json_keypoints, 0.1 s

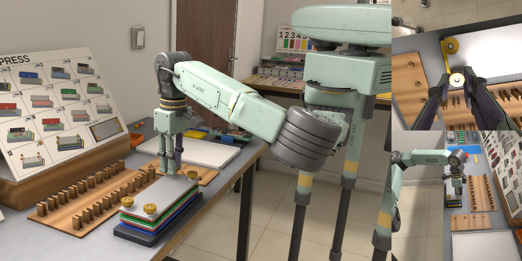R 592 -170 936, 0 0 -100, 94 33 0, 24. Base. Camera 1034 572 1306, -54 -78 -31, -83 56 3
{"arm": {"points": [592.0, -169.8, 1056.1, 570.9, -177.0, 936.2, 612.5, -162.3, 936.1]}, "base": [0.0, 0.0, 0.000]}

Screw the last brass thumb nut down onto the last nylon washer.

{"arm": {"points": [592.0, -169.7, 1056.1, 564.6, -180.4, 936.2, 618.8, -159.0, 936.1]}}
